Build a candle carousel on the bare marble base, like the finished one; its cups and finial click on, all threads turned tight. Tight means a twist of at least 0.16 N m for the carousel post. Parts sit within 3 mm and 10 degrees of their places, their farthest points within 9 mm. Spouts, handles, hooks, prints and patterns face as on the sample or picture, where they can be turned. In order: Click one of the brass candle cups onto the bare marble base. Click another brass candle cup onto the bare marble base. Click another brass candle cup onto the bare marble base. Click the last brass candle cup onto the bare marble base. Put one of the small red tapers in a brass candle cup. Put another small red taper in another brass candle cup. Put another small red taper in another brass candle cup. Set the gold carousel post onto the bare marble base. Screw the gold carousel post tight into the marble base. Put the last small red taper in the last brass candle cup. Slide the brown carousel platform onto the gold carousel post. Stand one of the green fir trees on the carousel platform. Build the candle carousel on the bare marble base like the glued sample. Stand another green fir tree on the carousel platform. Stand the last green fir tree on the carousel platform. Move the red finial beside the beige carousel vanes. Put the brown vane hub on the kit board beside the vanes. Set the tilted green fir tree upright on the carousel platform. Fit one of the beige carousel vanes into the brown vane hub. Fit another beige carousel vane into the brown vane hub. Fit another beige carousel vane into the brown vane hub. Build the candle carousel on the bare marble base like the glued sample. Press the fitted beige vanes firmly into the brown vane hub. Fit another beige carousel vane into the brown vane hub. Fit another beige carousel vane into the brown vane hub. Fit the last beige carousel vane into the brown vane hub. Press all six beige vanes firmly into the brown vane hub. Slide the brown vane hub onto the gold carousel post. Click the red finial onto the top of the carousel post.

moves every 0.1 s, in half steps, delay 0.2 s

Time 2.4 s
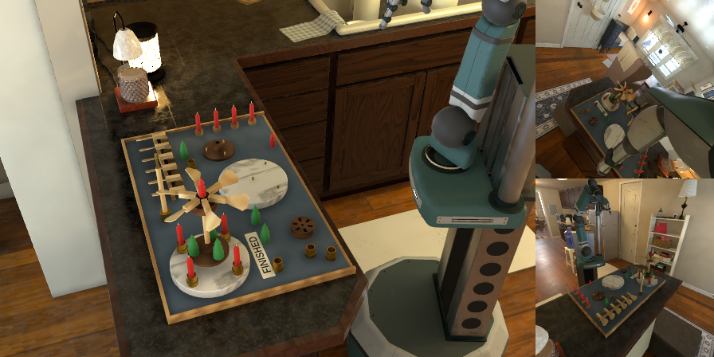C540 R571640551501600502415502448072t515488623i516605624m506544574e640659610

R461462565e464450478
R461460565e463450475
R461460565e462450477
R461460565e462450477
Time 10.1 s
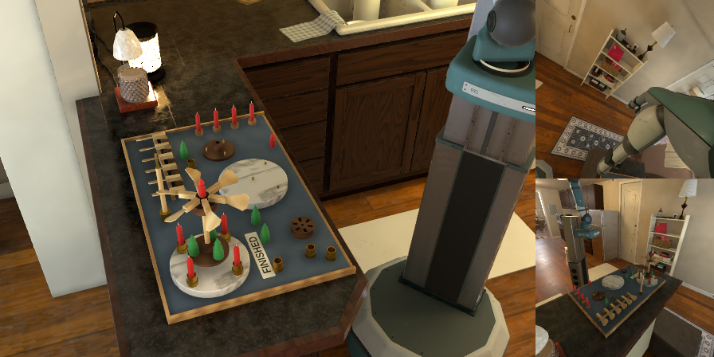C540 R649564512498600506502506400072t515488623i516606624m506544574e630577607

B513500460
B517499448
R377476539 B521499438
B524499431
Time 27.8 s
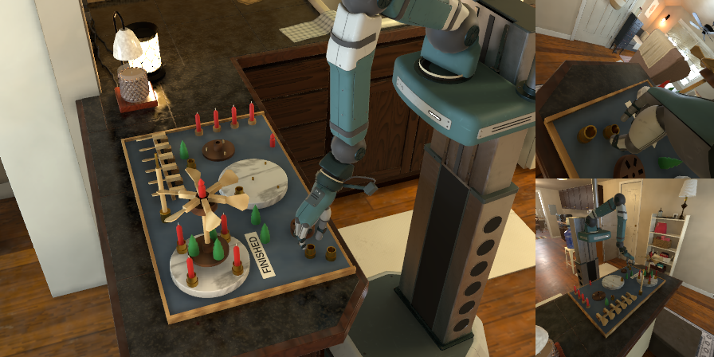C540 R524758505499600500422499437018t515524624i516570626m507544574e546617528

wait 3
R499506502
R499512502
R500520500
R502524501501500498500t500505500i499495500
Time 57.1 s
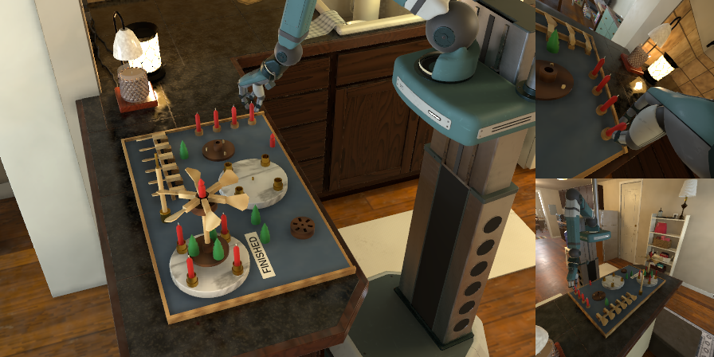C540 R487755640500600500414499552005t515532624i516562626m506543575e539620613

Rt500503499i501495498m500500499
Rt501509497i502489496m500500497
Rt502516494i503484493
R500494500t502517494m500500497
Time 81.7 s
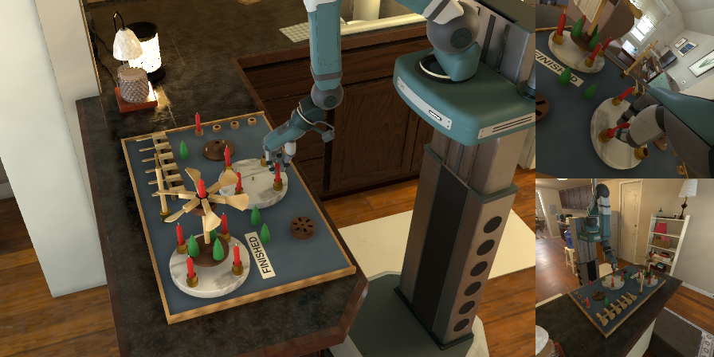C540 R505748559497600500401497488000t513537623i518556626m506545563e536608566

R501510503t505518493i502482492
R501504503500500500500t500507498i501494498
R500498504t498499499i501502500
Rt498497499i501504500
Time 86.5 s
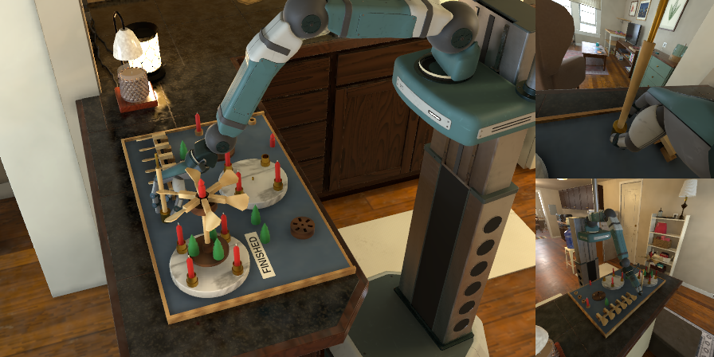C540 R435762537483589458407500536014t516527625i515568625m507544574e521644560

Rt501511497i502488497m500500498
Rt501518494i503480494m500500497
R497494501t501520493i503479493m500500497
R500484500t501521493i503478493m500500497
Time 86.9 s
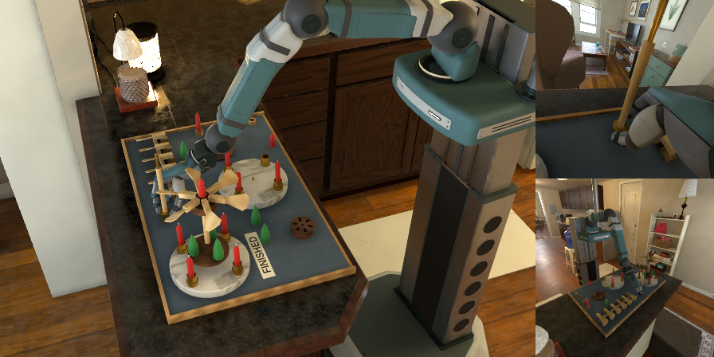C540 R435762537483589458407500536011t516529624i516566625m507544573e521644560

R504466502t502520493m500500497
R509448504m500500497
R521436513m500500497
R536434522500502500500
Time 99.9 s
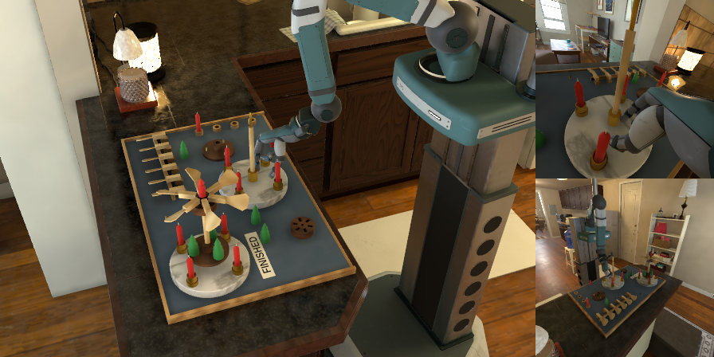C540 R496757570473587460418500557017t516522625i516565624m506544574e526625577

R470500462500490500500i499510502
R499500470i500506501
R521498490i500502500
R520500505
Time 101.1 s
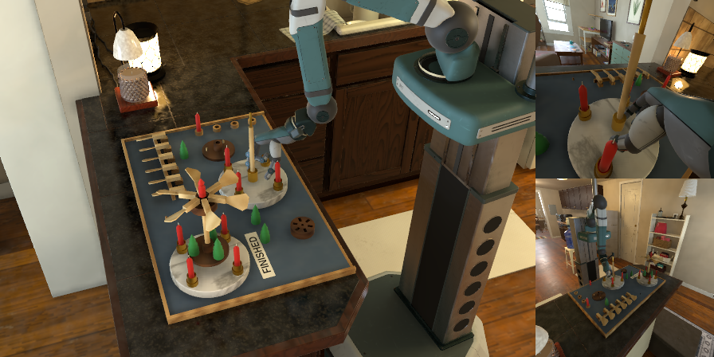C540 R494757568473587460417500555024t516522625i514578626m506544574e526625576

R501502516500506500500i503486498
R477500511500504500500i501493499
R458500499500500500500i499504501
R459500479500494500500i499508502
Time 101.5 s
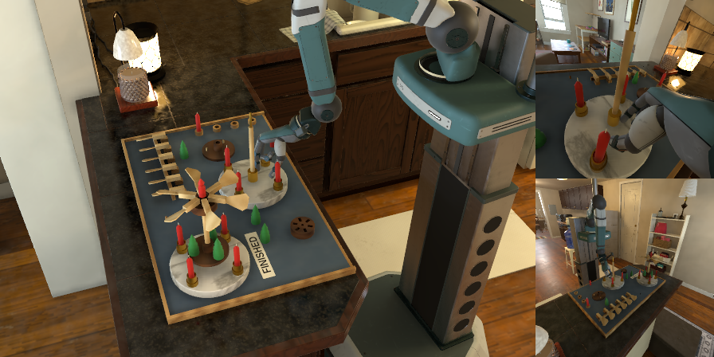C540 R496757570472587460418500557017t516522625i516565624m506544574e525626577

R469500464500490500500i500509501
R485500472
Ri500502500
Ri500499500
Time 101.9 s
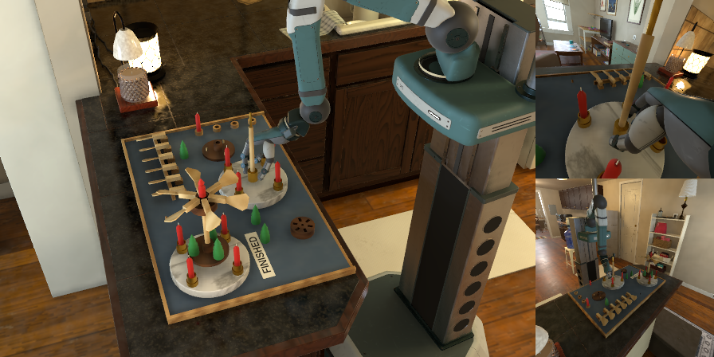C540 R489758566474588459416500554019t516523625i515570626m506544574e526625575

Rm500499500
R503500499
R513500500
R522500500
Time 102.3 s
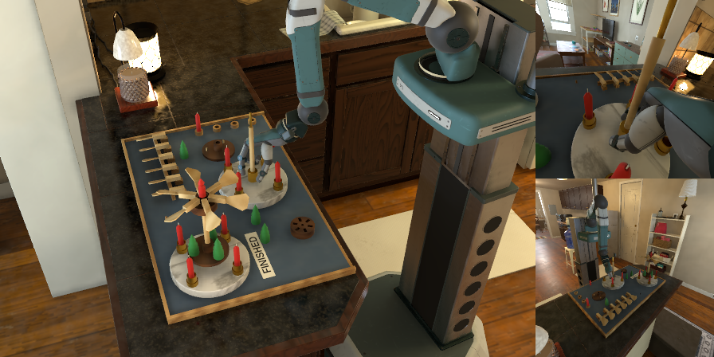C540 R488758565474587459416500554020t516522625i516572625m506544574e526625574

R521500504
R515500510501502498500
R515500514i499495499
R516500513500502500500i499492499
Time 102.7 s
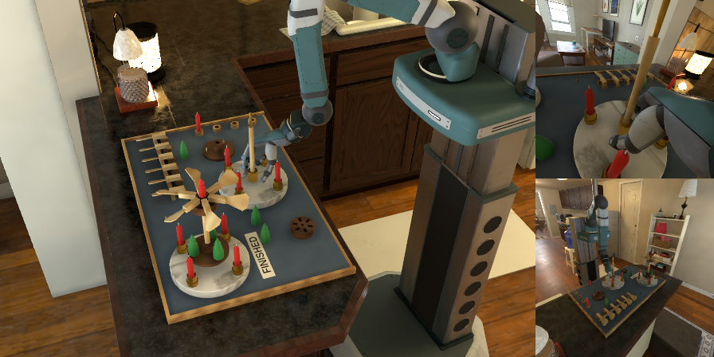C540 R491757565474587459416500554022t516522625i516576626m506543574e526625574

R518502509500502500500i499490499
R520502505i500488499
R521500502i501487499
R520500501i502485498
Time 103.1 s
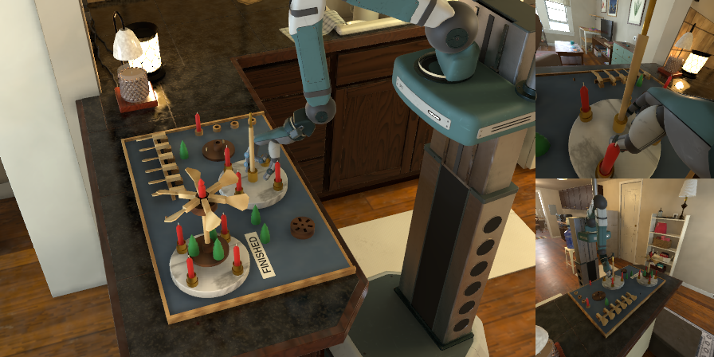C540 R493757567473587460416500555023t516522625i514579626m506543574e526625575

R513502509500502500500i503484498
R501502516500506500500i503486498
R477500511i502491498
R457500501500500500500i499504501
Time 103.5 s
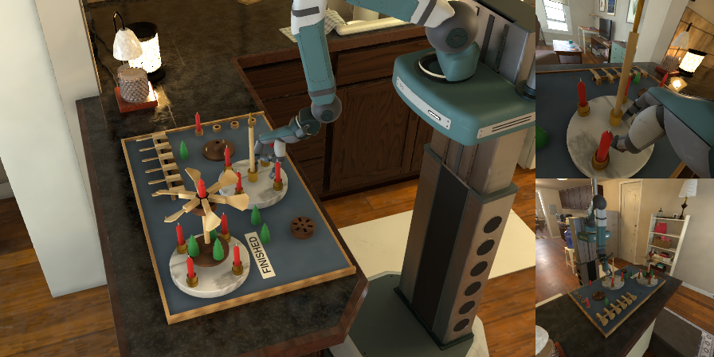C540 R497757569473588460417500556019t516522625i515570625m506543574e525626576

R459500479500494500500i499509502
R471500461500490500500i499510502
R497500470i500506501
R518498491500498500500i500502500
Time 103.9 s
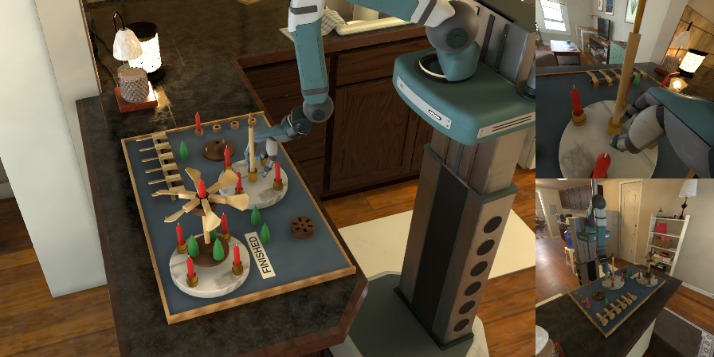C540 R490758569473587460417500556018t516522625i515568625m506543574e526625576

R520500505i500499500
R513500511500502500500
R514500512i500494499
R517500511501504498500i500493499
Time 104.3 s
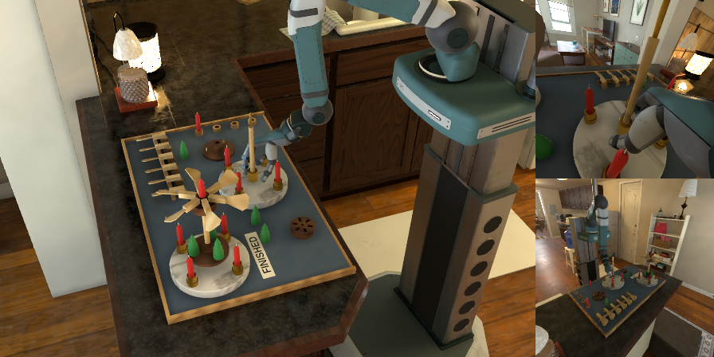C540 R491757565474588459415500553022t516522625i515576626m506543574e526625574

R520502510i500491498
R520500505i500488498
R521500502i500487498
R521500499i501485498
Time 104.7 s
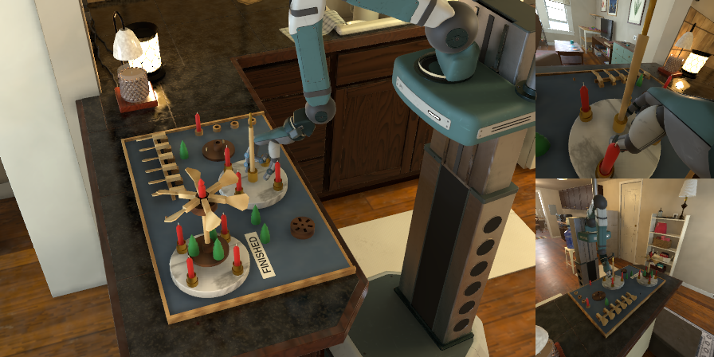C540 R493757567473588460416500555024t516522625i515579626m506543574e526625575

R513502509500504500500i502484498
R500502518500506500500i502486498
R477500511i501494499
R458500499500500500500i500505501
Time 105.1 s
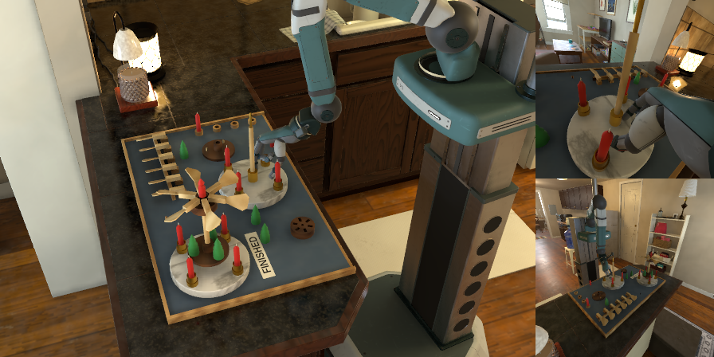C540 R497757569473588460417500556019t516522625i514569625m506543574e525625576

R459500479500494500500i500507502
R473500464500490500500i500507502
R498500472i500504501
R518498491i500502500
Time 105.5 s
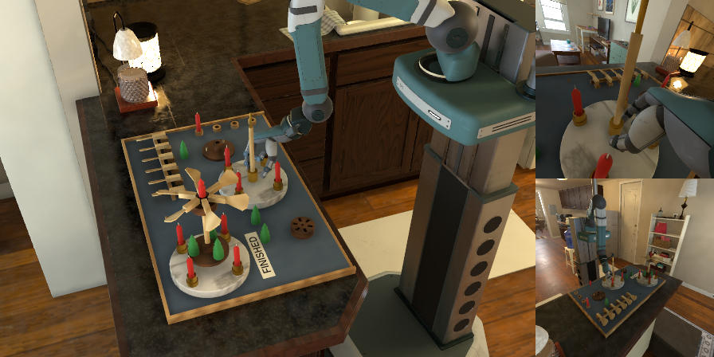C540 R490758569473588460417500556018t516522625i515568625m506543574e526625576

R520498505i500500499
R513500509500502500500
R514500512i499494499
R516500513500504500500i499492499
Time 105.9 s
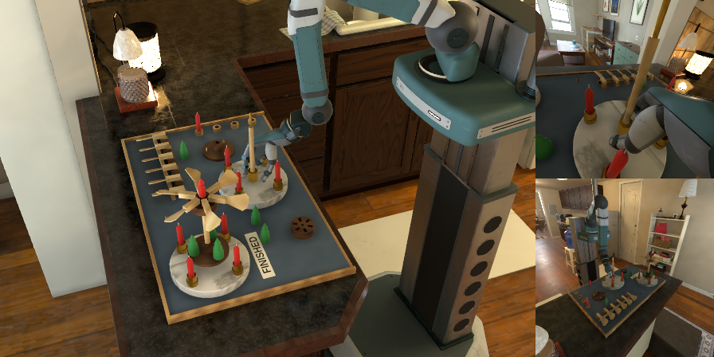C540 R491757565474588459415500553022t516522625i516576626m506543574e526625574

R520500510i500490499
R520500505i501488499
R520502501i501487499
R521502499i502485498
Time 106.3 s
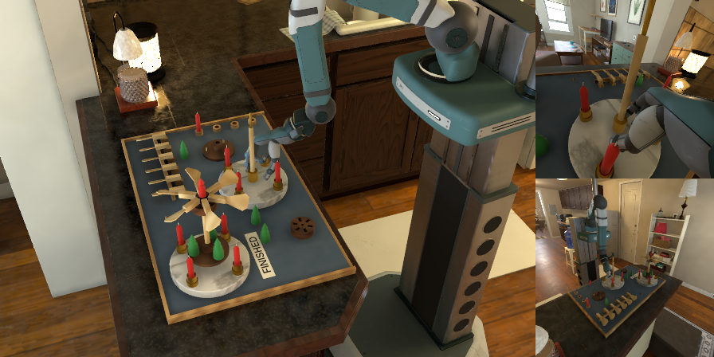C540 R493757567473587460417500555023t516522625i514578626m506543574e526625575

R514502507501502498500i502484498
R501502516500504500500i503485498
R477500511500504500500i502491498
R459500502500500500500i500504501
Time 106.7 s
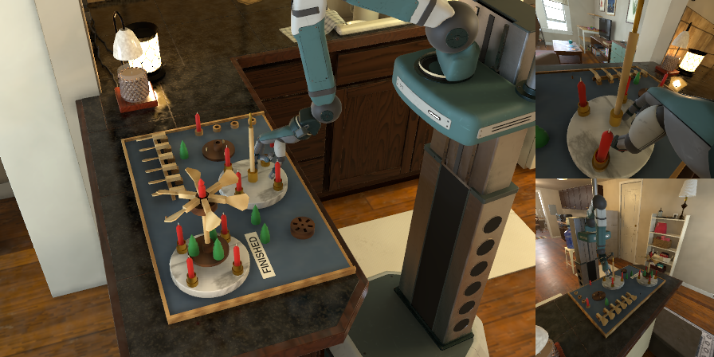C540 R497757569473588460417500556019t516522625i514570625m506543574e525626576

R459498479500494500500i499509502
R468500461500490500500i499509502
R485500472i500506501
R497500492i500502500
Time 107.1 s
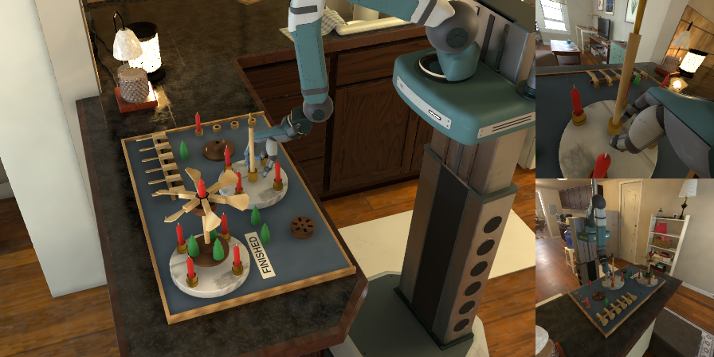C540 R490757569473588460417500556018t516522625i516568625m506543574e526625576

hold
Ri500499500
R501500498i500499500
R512500499
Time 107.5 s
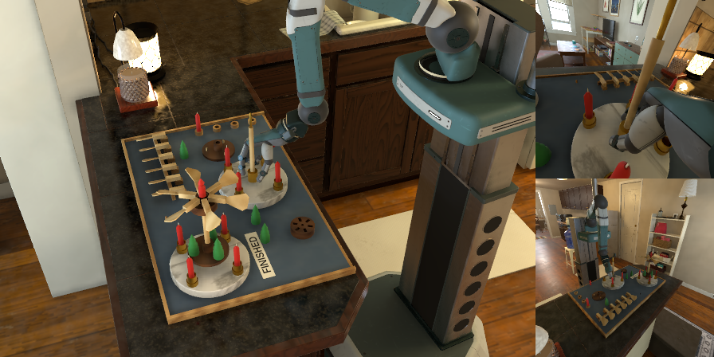C540 R488758565474588459415500553020t516522625i515572626m506543574e526625574

R522500500
R521500504
R513500509500502500500
R513500513i499494499
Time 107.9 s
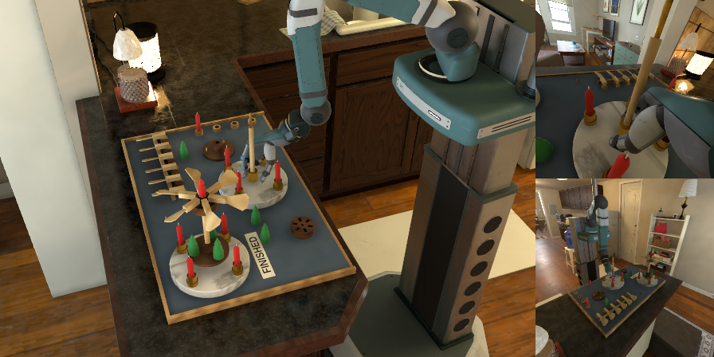C540 R490757565474587459415500553021t516522625i516574626m506543574e526625574

R518500513501504498500
R520500510i499491498
R520502505i500488498
R520502501i501487498
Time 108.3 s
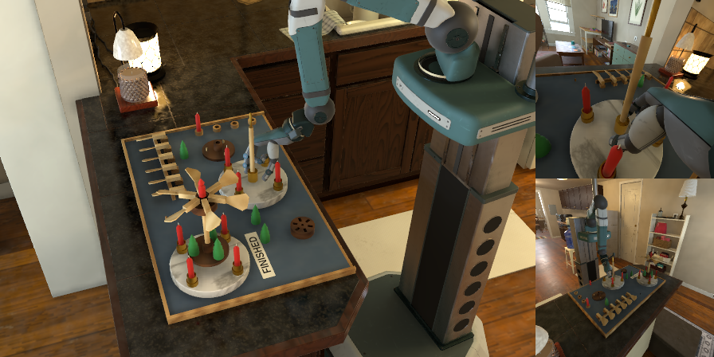C540 R492757567473587460416500554023t516522625i515578626m506543574e526625575

R520500501i502486498
R513500509500504500500i503485498
R501502516500506500500i503486498
R477502511i502491499
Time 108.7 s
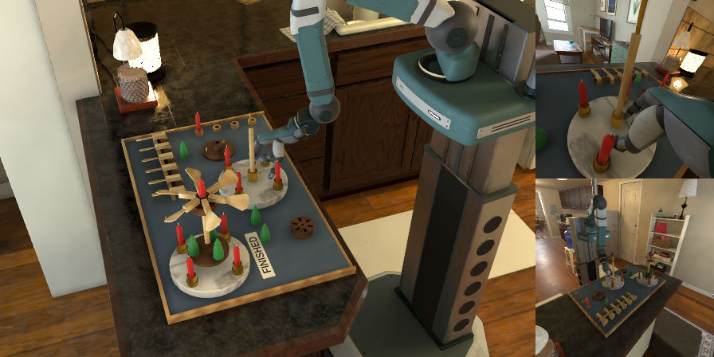C540 R496757568473588460417500555022t516522625i514576625m506543574e526625576

R458500499500500500500i499503501
R459498479500494500500i499508502
R470500462500490500500i499509502
R497500470i500506501
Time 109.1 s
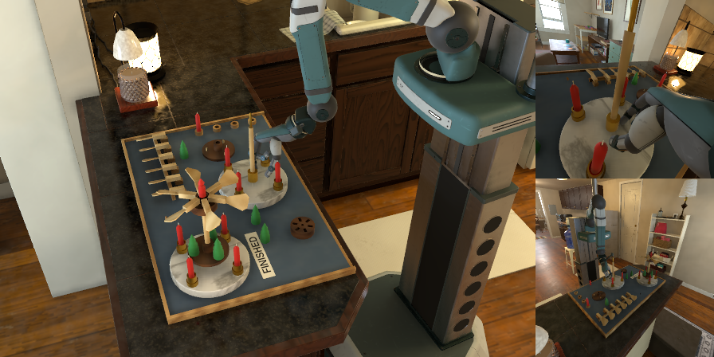C540 R493757570472587460418500557016t516522625i516563624m506543574e526625577

R519500489i500502500
R520500505
R513500511500502500500i500497500
R514500512i500494499
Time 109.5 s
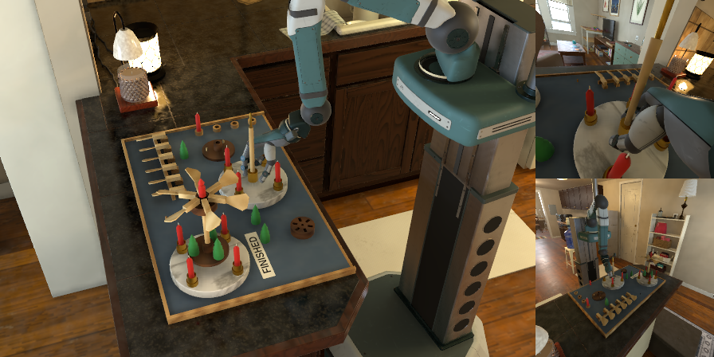C540 R491757565474587459415500553021t516523625i515575626m506543574e526625574

R517500511500502500500i500492499
R520500510i500490499
R519500507499502497500i500488498
R521500502i500486498
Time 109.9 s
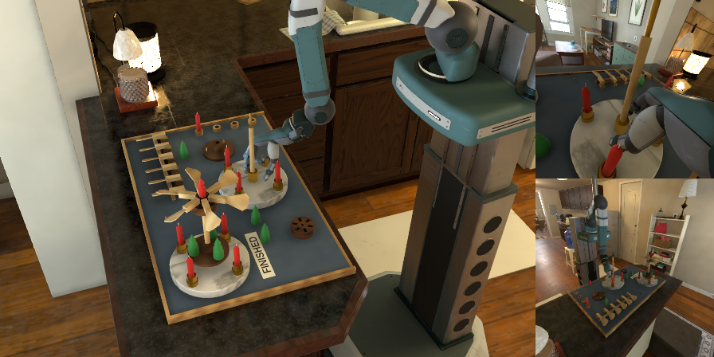C540 R492757567473587460416499554024t516522625i515579626m506543574e525625575

R521502499i501485498
R513502509500502500500i502485498
R501502516500504500500i502485498
R477500511i502493499
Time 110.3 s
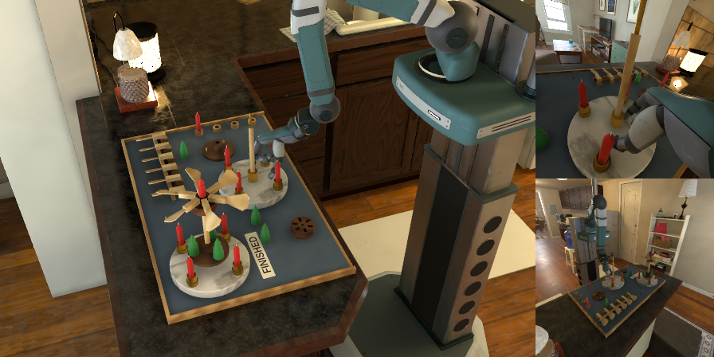C540 R496757568473588460417500556022t516522625i514576626m506543574e526625576

R457500501i500504501
R458500481500494500500i500508502
R471500463500490500500i500508502
R497500470i500506501
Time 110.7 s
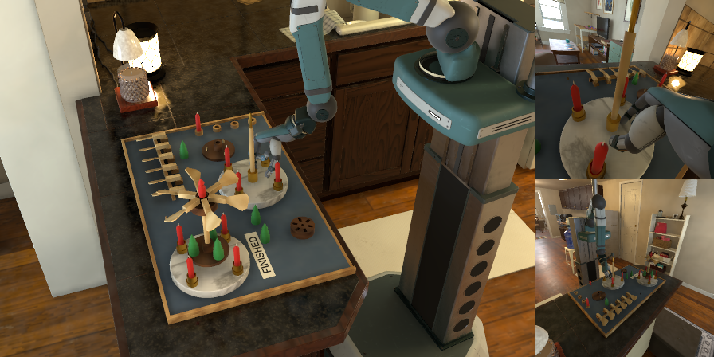C540 R492758570473588460418500557016t516522625i516564624m506543574e526625577

R519498489i500502500
R520498505
R513500511500502500500i499496499
R514500512
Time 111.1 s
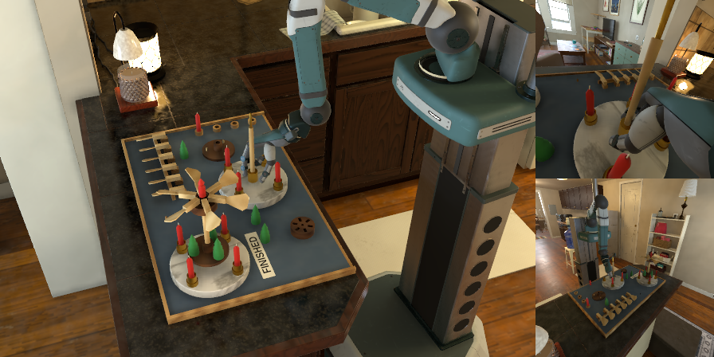C540 R491757565474588459415500553021t516523625i516575626m506543574e526625574

R517500511500502500500i499492499
R520500510500502500500i500490499
R521502508i501488498
R521502502i501486498
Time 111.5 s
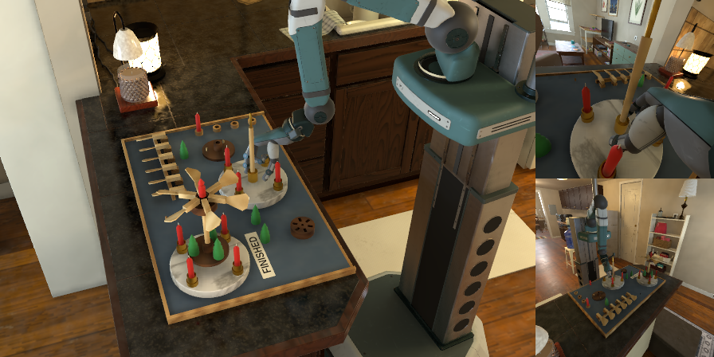C540 R492757567473588460416500554023t516522625i514579626m506543574e526625575

R519500498i502485498
R513500506500504500500i502485498
R501500516500506500500i503485498
R479502512i502490498
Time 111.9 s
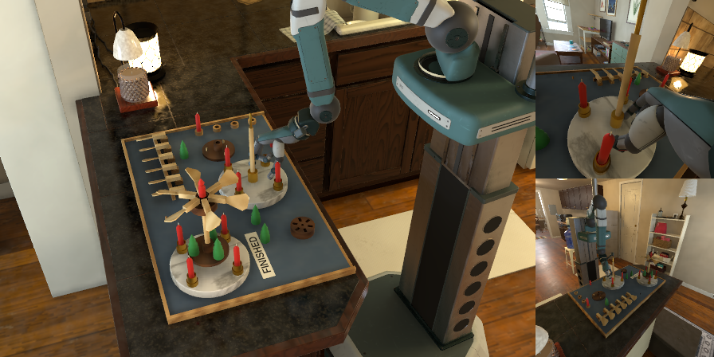C540 R496757568473588460417500555022t516522625i514576626m506543574e525626576

R457500501500500500500i500503501
R457500478500494500500i499509502
R468502461500490500500i499510502
R486500470i500506501
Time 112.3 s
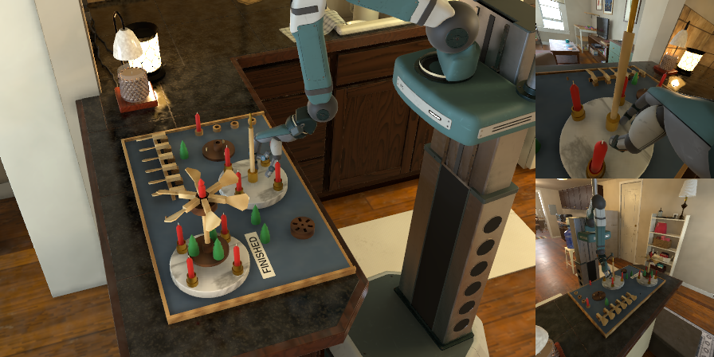C540 R493757570472587460418500557015t516522625i516562624m506543574e526625577

Ri500502500
hold
Ri500499500
hold
